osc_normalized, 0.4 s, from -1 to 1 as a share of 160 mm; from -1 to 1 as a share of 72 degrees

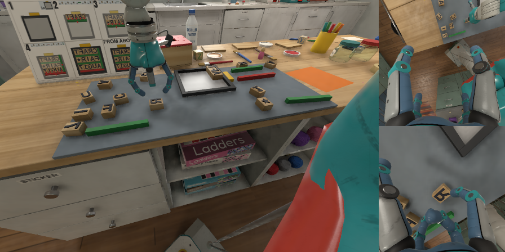R 464 -214 67, 0 0 -100, -89 46 0, 68, tips 0 -98 105, 30 0 123, 0 -17 79, -31 0 124. L 488 63 540, -1 0 -100, 0 -100 0, 126, tips 0 73 123, 73 0 123, 0 -73 123, -73 0 123. Base. Head -42 45. Camera 137 -54 274, 53 -47 -71, -67 -74 0

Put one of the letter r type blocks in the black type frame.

[0.001, 0.011, -0.105, 0.000, 0.000, 0.000, -0.08, 0.000, 0.000, 0.000, 0.000, 0.000, 0.000, 0.000, 0.000, 0.000, 0.000, 0.000, 0.000, 0.000, 0.000, 0.000, 0.000, 0.000, 0.000, -1.00, 0.000, 0.000, 0.000, 0.000, 0.000, 0.000, 0.000, 0.000, 0.000, 0.000, 0.000, 0.000, 0.000, 0.000, 0.000, 0.000, 0.000]
